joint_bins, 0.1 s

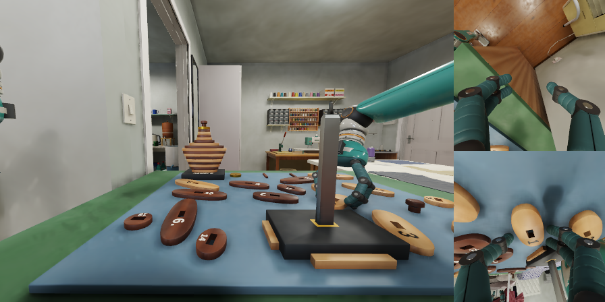R joints 102 60 -96 54 137 -88 163, 556 -265 891, -31 43 -85, -88 -47 8, 53, tips 0 -35 145, 12 36 146, -12 35 147. L joints 80 91 -53 84 -83 95 64, 494 484 974, 0 0 -100, 65 76 0, 57, tips 0 37 146, 12 -36 147, -12 -36 147. Torso joints 433. Base. Head 0 5. Camera 194 0 1034, 100 0 -9, 0 -100 0

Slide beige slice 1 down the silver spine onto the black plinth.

129 128 128 127 128 126 129 87 128 133 128 128 123 128 128 123 128 128 128 128 128 128 128 128 116 128 128 128 128 128 128 128 128 128 128 128 128 128 128 128
